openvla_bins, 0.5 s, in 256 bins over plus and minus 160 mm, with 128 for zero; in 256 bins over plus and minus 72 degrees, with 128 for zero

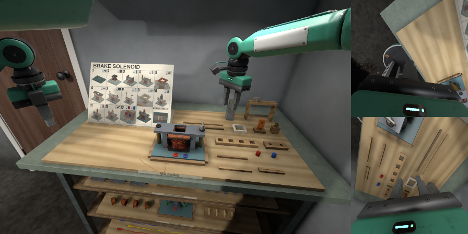R 216 -50 636, -1 86 50, -48 -45 75, 37. L -401 16 510, 0 86 51, 75 -34 56, 0. Base. Camera 448, 0 -86 -50

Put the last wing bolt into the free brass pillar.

206 95 178 128 158 145 67 128 128 128 128 128 128 0 128 128 128
